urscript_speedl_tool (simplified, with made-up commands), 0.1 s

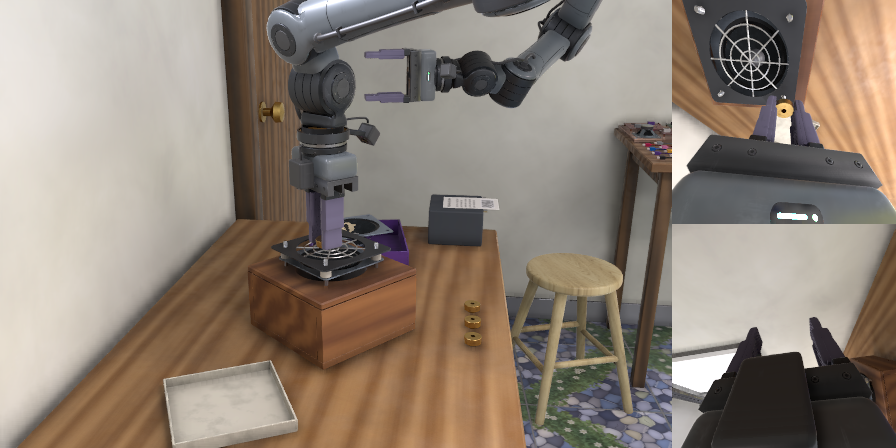R 65 163 1340, -100 0 -7, 0 100 0, 70. L -21 328 895, 0 100 0, 55 0 -84, 23. Base. Camera 508, -1 33 94, 100 2 0

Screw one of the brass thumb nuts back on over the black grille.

right: speedl(in_tool([0.000, 0.000, 0.000, 0.00, 0.00, 0.00]), a=5)
right: rq_move(66)
left: speedl(in_tool([0.005, 0.000, 0.021, -0.03, -0.12, 0.44]), a=5)
left: rq_move(254)
set_base([0.000, 0.000, 0.00])
